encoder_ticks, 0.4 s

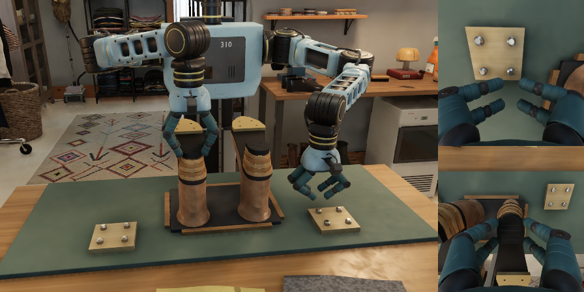R joints 95 20 -82 66 -89 100 -44, 566 -104 1081, 0 0 -100, 0 -100 0, 36, tips 19 -26 130, 19 26 131, -19 28 130, -19 -29 131. L joints 83 34 -90 75 -95 84 -48, 559 188 932, 0 0 -100, 1 -100 0, 18, tips 18 17 109, 19 -17 109, -19 -17 109, -19 17 109. Torso joints 730. Base. Camera 1311 -145 1383, -92 12 -37, 13 99 0
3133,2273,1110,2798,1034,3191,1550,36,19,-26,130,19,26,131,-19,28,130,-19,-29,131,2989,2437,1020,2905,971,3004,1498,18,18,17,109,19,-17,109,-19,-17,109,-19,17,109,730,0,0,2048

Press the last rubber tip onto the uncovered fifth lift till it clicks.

3132,2273,1110,2797,1034,3191,1550,21,19,-21,129,19,19,130,-19,13,126,-19,-15,128,2976,2434,1015,2899,963,2988,1497,18,19,17,109,19,-17,108,-19,-17,108,-19,17,109,730,0,0,2048
